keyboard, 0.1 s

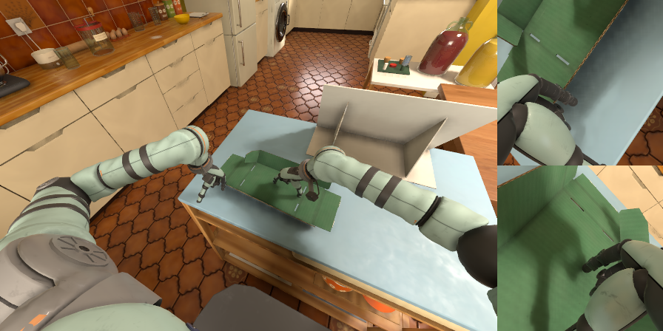R 94 533 349, 1 100 0, -79 1 62, 56, tips 13 -6 103, 13 87 104, 5 37 62. L -145 483 307, -29 88 -37, -55 -47 -69, 60, tips 13 10 103, 13 -89 104, 5 -37 62. Base. Camera 544, -5 76 65, 100 7 0

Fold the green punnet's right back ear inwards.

R> x15 thumb 1 -1 0 L> d6 r1 w11 x1
